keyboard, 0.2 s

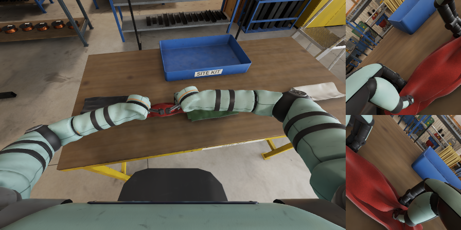R 23 535 373, -3 100 0, -19 -1 98, 2, tips 13 30 105, 19 44 106, 3 46 104. L -119 537 350, 3 100 2, 19 2 -98, 3, tips 13 -30 103, 18 -46 104, 3 -46 104. Base. Head 0 55. Camera 557, 0 86 52, 100 0 0

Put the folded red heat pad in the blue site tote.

R> a2 r8 s2 x2 L> a2 r8 s1 x3
